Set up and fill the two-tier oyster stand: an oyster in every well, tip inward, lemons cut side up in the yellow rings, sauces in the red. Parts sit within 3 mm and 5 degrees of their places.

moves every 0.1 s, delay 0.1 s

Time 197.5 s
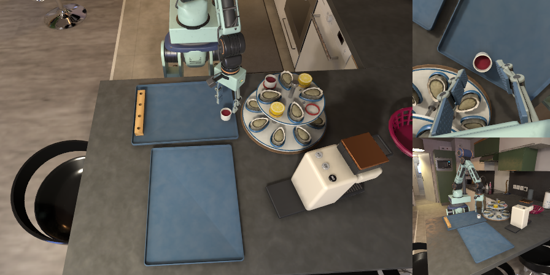C558 R518721426499600500421499561061e502587484

R501500500
R501500500
hold
hold
R500511501
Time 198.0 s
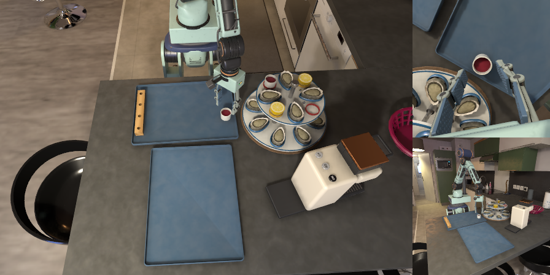C558 R518722426499600500421499561061e502587484

R500523501
R500526501
R501521501
R500514501500500500500
R500507501
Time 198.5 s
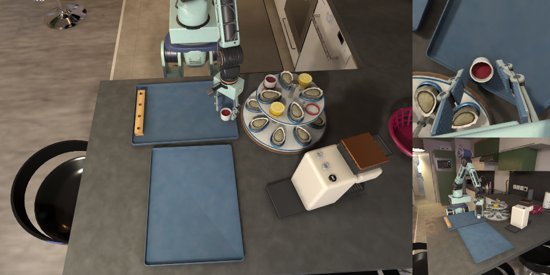C558 R518731426499600500421499561061e505591478

R500502500
hold
R500500500500500500480
hold
hold
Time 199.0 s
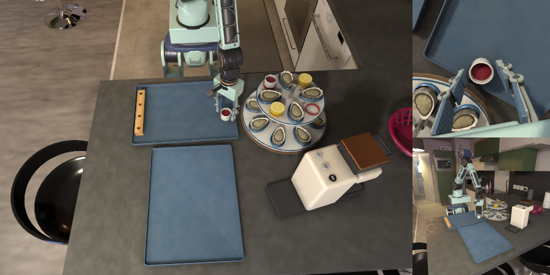C558 R518733426499600500421499561055e505592477

hold
hold
hold
R500487500
R501472500
R502458500
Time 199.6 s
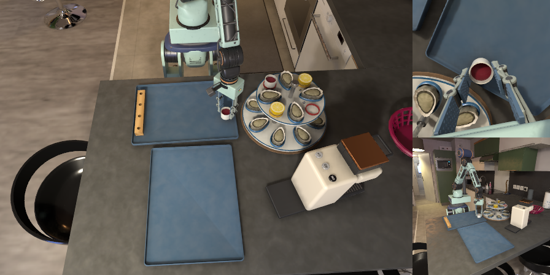C558 R518731426499600500421499561044e505591478

R504450500
R507446499
R511446498
R518449496501500500500
R526454494
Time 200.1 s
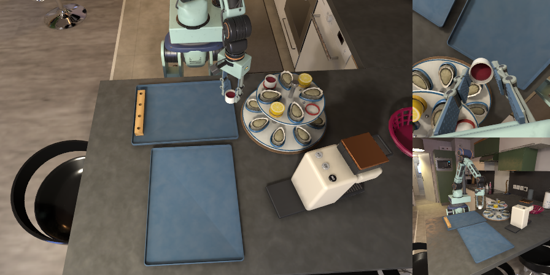C558 R521705426499600500421500561044e500582493

R536465492
R545476490
R550490488
R552499486
R552503483
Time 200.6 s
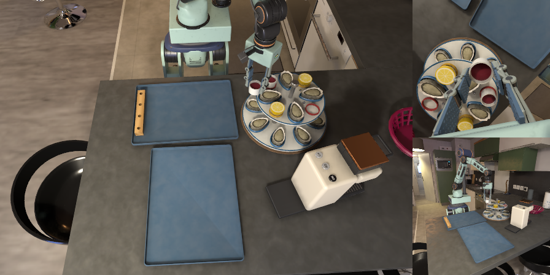C558 R541688421499600500421499562044e506583493

R552503481
R551504479
R551504479
R551504482
R550504488
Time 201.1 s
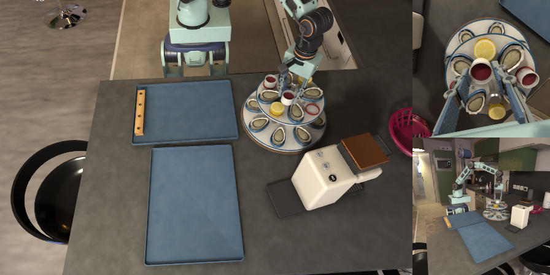C558 R569690411498600501421498562044e522597480

R548506496
R544509503
R533512507
R521514508
R509509504
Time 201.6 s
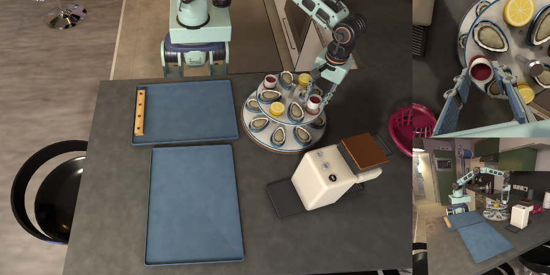C558 R594696410498600500421498562044e536614475

hold
hold
hold
R499505499
R498510497
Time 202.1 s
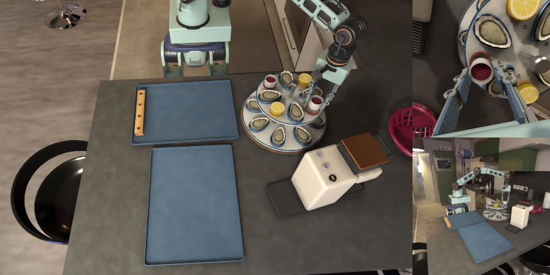C558 R595697411499600500421499562044e537614475

R498513497
R499512498
R500507500
R500502500
hold
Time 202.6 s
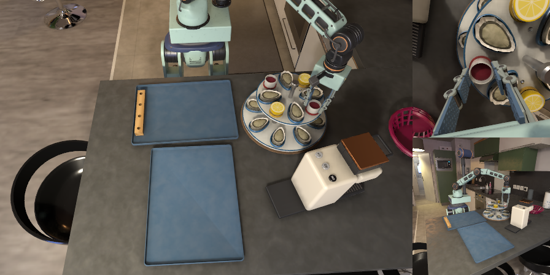C558 R594702410499600500421499562044e537616474

hold
R500501500500500500511
hold
hold
hold
hold
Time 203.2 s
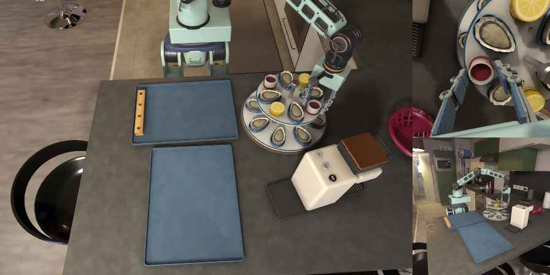C558 R594703410499600500421499562055e537616474

hold
R500487500
R500473501500500500504
R498460503
R494454506500500500517
R488454512
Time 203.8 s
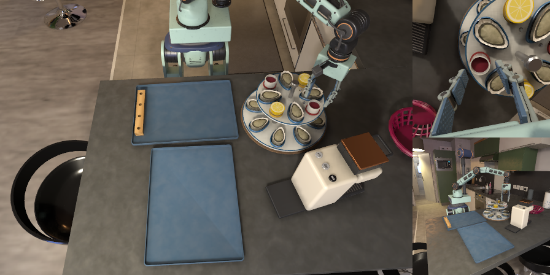C558 R594690411499600500421499562061e536613475

R483459518500500501515
R483469519
R486480516
R492491509501500500500
R497497503
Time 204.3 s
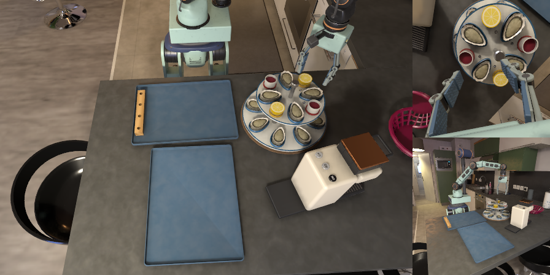C558 R586673419499600499421499562080e528599484

hold
hold
hold
hold
hold
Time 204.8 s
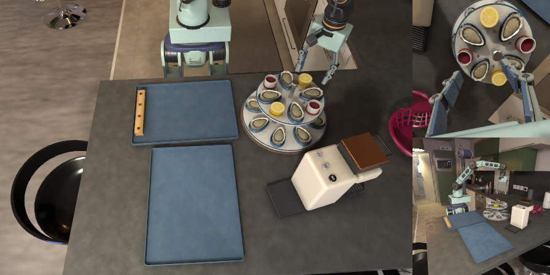C558 R586673419499600500421499562080e528598484

hold
hold
hold
hold
hold
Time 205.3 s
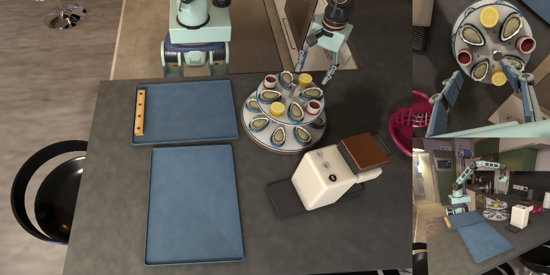C558 R586673419499600500421499562080e528598484

done
